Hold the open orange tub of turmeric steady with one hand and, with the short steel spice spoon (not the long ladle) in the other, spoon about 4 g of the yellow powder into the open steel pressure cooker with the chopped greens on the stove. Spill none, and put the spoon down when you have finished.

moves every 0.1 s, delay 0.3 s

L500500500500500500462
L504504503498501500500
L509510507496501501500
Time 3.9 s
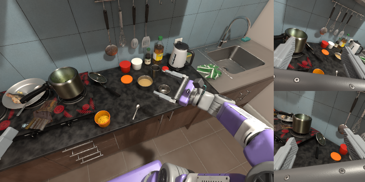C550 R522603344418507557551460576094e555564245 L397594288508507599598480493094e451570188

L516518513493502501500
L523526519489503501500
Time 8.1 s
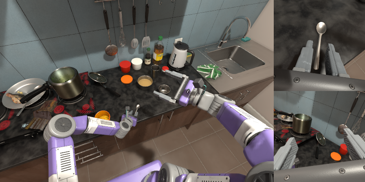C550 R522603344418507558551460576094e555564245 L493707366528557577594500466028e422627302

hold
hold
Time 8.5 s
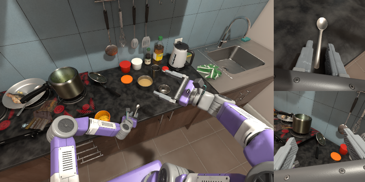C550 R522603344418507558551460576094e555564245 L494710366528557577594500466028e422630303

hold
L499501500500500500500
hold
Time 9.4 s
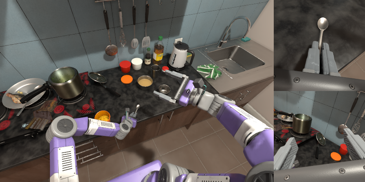C550 R522603344418507558551460576094e555564245 L493710366528557577594500466008e421629302

L499458500
L495452498499501501500
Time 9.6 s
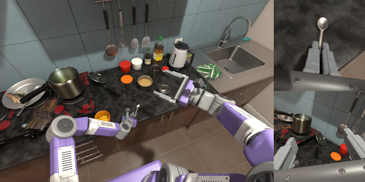C551 R522603344418507558551460576094e555564245 L494708366528557577594500466008e421626302

L486454494498503501500
L471466488497506502500
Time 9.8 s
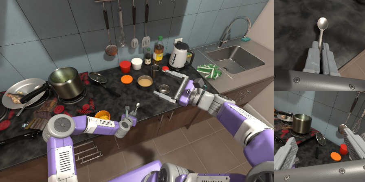C550 R522603344418507557551460576094e555564245 L493702366528557577594500466008e421622301

L458481483496508503500
L452491480495509503500
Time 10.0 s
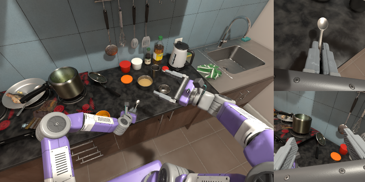C551 R522603344418507557551460576094e554564245 L492689365529558576594500465008e419607294

L451495479495510503500
L450496479495510503500
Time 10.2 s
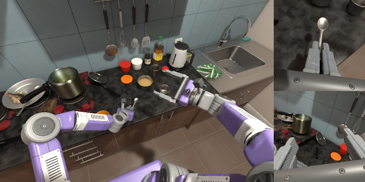C550 R522603344418507557551460576094e554564245 L484683363531560573592501460008e413600287

R499501500 L449496479495510503500
R494508501499499499500 L449495479495510504500
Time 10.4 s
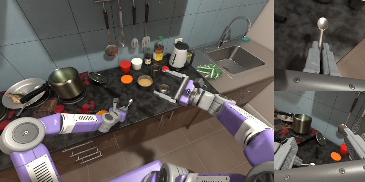C550 R522603344418507557550460576094e555564245 L474681358535564569589501454008e407595279

R488516502497498499500 L449496479495509504500
R481527504495498498500 L450496479495509503500
